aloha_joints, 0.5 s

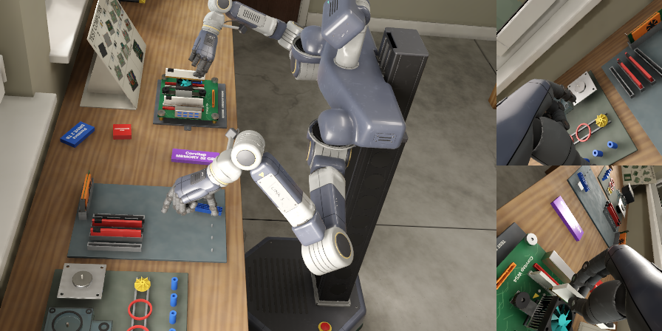R joints 85 76 -67 94 113 -90 -86, 419 -353 146, 35 0 -94, 0 100 0, 2, tips 14 39 125, 23 55 125, 6 56 125, -10 43 56, -22 41 51. L joints 80 83 -47 102 80 -97 15, 432 393 252, 1 1 -100, -100 0 -1, 72, tips 15 13 123, 15 -106 123, 6 -43 74, -10 -40 66, -21 -39 59. Torso joints 462. Base. Camera 452 1399 1293, -10 -74 -66, -99 4 11
[1.401, 1.455, -0.826, 1.788, 1.392, -1.699, 0.258, 0.75, 0.015, 0.013, 0.123, 0.015, -0.106, 0.123, 0.006, -0.043, 0.074, -0.010, -0.040, 0.066, -0.021, -0.039, 0.059, 1.482, 1.334, -1.168, 1.636, 1.965, -1.579, -1.497, 0.02, 0.014, 0.039, 0.125, 0.023, 0.055, 0.125, 0.006, 0.056, 0.125, -0.010, 0.043, 0.056, -0.022, 0.041, 0.051, 0.462, 0.000, 0.000, 0.000]

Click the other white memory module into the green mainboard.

[1.408, 1.448, -0.825, 1.782, 1.393, -1.696, 0.246, 0.75, 0.015, 0.012, 0.123, 0.015, -0.106, 0.124, 0.006, -0.043, 0.074, -0.010, -0.040, 0.066, -0.021, -0.039, 0.059, 1.481, 1.337, -1.166, 1.649, 1.965, -1.574, -1.486, 0.00, 0.016, 0.058, 0.117, 0.021, 0.045, 0.121, 0.006, 0.047, 0.121, -0.010, 0.043, 0.056, -0.021, 0.041, 0.052, 0.462, 0.000, -0.075, 0.002]
